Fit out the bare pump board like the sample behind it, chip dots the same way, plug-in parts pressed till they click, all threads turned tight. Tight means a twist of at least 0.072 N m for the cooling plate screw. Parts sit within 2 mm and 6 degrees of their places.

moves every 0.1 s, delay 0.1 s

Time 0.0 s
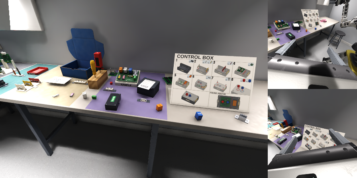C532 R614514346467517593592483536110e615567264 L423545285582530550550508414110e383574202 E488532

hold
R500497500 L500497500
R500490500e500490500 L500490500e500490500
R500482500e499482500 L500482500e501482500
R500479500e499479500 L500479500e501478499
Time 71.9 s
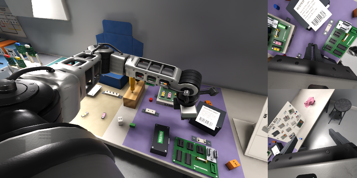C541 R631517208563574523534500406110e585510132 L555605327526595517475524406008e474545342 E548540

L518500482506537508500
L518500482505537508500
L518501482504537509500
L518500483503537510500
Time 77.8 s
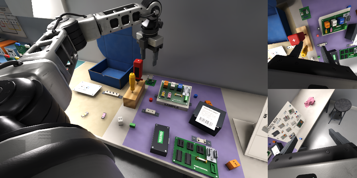C541 R631517208563574523534500406110e585510132 L513568385503600508575503434062e452527343 E548540

L478501525493473502500
L487500515497484501500
L494500507500493501500
hold
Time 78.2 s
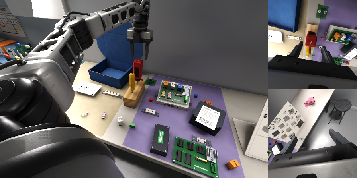C541 R631517208563574523534500406110e585510132 L505568394500600500593500463062e455526343 E548540

hold
hold
L500508501500498500500
L499517502500497500500
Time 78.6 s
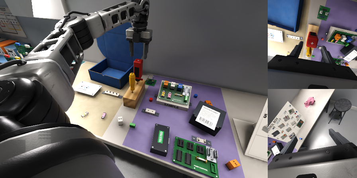C541 R631517208563574523534500406110e585510132 L505569394500600500593500464062e455527343 E548540

L499524501
L500527500
L500528500
L500528500
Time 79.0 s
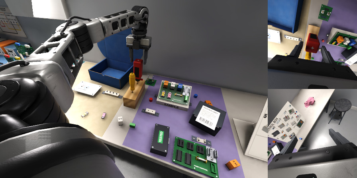C541 R631517208563574523534500406110e585510132 L505579395500600500594500466062e454531343 E548540

L500525500
L500519500
L500510500
hold
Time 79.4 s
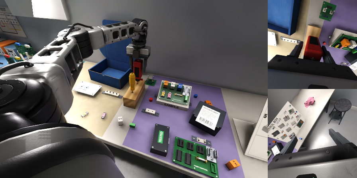C541 R631517208563574523534500406110e585510132 L504589395500600500594500466062e454534343 E548540

hold
hold
L501500500500500500460
L501500500500500500460
L500500500500500500460
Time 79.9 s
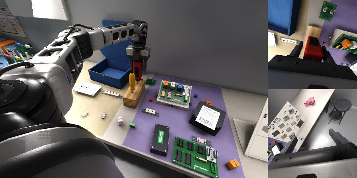C541 R631517208563574523534500406110e585510132 L505589395500600500594500466042e454534343 E548540

L500500500500500500490
L500500500500500500490
L500500500500500500490
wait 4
R500501500
R501504499500500501500
R503509499501500502500
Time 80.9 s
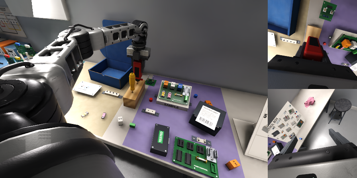C541 R631519208562575523534500406110e585511132 L505589395500600500594500466042e454534343 E548540

R505515498501500503500
R507523499501500505500e505517499
R507530500501500507500e506520500
R506535503501499508500e509527502
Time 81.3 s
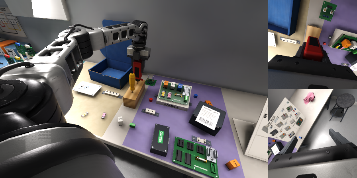C541 R634528208557579524534504406110e588518132 L504589395500600500594500466042e454534343 E548540

R504541508502498508500e512533505
R501547514501496509500e511537508
R496550522501494510500e514538514
R491552529501492510500e514540519
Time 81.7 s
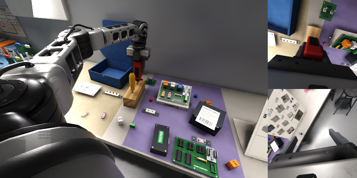C541 R634548214544585529539511408110e593534136 L504590395500600500594500466042e454534343 E548540

R484551538500489509500e515542524
R477550545500487509500
R469545551500484508500
R462541555499482506500e513534541
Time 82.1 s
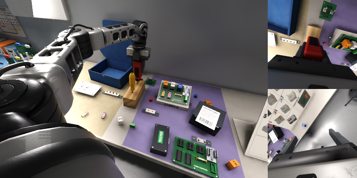C541 R625569233526590536554517418110e599552149 L504589395500600500594500466042e454534343 E548540

R455535557499480504500e511529546
R449529557499479502500e509525549
R444523554499478500500e507520550
R441517550499477498500e505515551
